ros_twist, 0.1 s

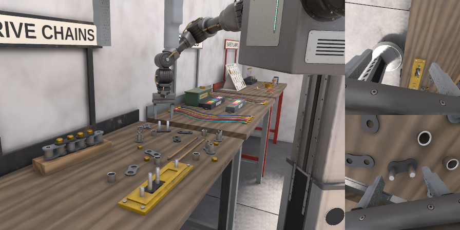R 361 -571 85, 0 0 -100, 99 12 0, 73. L 481 379 448, 0 0 -100, 77 -64 0, 110. Base. Camera 470 760 440, -11 -96 -25, -99 11 3

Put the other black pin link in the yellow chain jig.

right_twist: {linear: {x: -0.004, y: -0.022, z: 0.001}, angular: {x: 0.00, y: 0.00, z: 0.00}}
right_gripper: {position: 0.073}
left_twist: {linear: {x: 0.000, y: 0.000, z: 0.000}, angular: {x: 0.00, y: 0.00, z: 0.00}}
left_gripper: {position: 0.110}
cmd_vel: {linear: {x: 0.000, y: 0.000}, angular: {z: 0.00}}
